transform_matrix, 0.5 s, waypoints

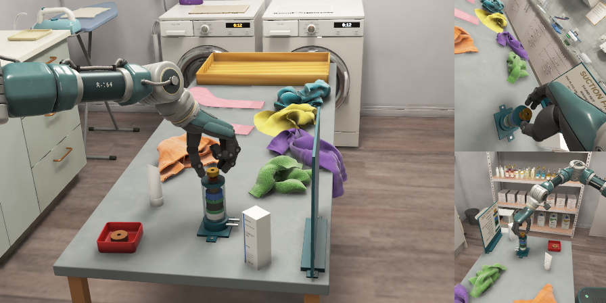R 609 -100 137, 0 0 -100, 87 50 0, 32, tips 15 24 124, 24 70 125, 6 70 125, -10 40 66, -22 39 59. Base. Camera 654 -1123 629, -1 91 -41, 100 -1 -5
matrix: -0.501 0.865 -0.001 0.609 0.865 0.501 -0.004 -0.100 -0.003 -0.003 -1.000 0.137; gripper: 0.032; thumb: 0.015 0.024 0.124; index: 0.024 0.070 0.125; middle: 0.006 0.070 0.125; ring: -0.010 0.040 0.066; little: -0.022 0.039 0.059
base: 0.000 0.000 0.000

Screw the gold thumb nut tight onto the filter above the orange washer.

matrix: -0.970 0.243 -0.002 0.610 0.243 0.970 -0.004 -0.102 0.001 -0.005 -1.000 0.136; index: 0.024 0.071 0.125; middle: 0.006 0.071 0.125; ring: -0.010 0.040 0.065; little: -0.022 0.039 0.060
